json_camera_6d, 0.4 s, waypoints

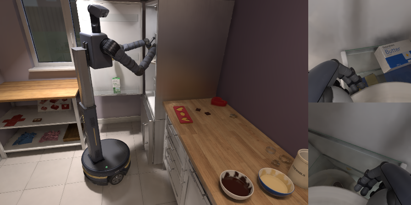R 154 -390 1778, 43 39 81, 39 73 -56, 65, tips 15 -12 123, 21 67 125, 4 67 125, -12 50 118, -25 51 106. L 37 -554 2093, 67 73 16, 16 6 -98, 64, tips 12 11 123, 21 -67 126, 4 -68 125, -12 -50 118, -25 -51 105. Base. Camera 764, 2 -89 -45
{"right": {"position": [0.154, -0.390, 1.778], "rotation": [0.814, -0.558, -0.162, 0.390, 0.731, -0.559], "gripper": 0.065, "thumb": [0.015, -0.012, 0.123], "index": [0.021, 0.067, 0.125], "middle": [0.004, 0.067, 0.125], "ring": [-0.012, 0.050, 0.118], "little": [-0.025, 0.051, 0.106]}, "left": {"position": [0.037, -0.554, 2.093], "rotation": [0.727, -0.682, 0.077, 0.164, 0.064, -0.984], "gripper": 0.064, "thumb": [0.012, 0.011, 0.123], "index": [0.021, -0.067, 0.126], "middle": [0.004, -0.068, 0.125], "ring": [-0.012, -0.050, 0.118], "little": [-0.025, -0.051, 0.105]}, "base": [0.000, 0.000, 0.000]}

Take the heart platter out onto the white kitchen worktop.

{"right": {"position": [0.168, -0.394, 1.791], "rotation": [0.814, -0.556, -0.168, 0.384, 0.733, -0.562], "gripper": 0.064, "thumb": [0.015, -0.012, 0.123], "index": [0.021, 0.067, 0.125], "middle": [0.004, 0.067, 0.125], "ring": [-0.012, 0.050, 0.118], "little": [-0.025, 0.050, 0.105]}, "left": {"position": [0.061, -0.551, 2.093], "rotation": [0.727, -0.683, 0.071, 0.160, 0.068, -0.985], "gripper": 0.064, "thumb": [0.012, 0.011, 0.123], "index": [0.021, -0.067, 0.126], "middle": [0.004, -0.068, 0.125], "ring": [-0.012, -0.050, 0.118], "little": [-0.025, -0.051, 0.105]}, "base": [0.000, 0.000, 0.000]}
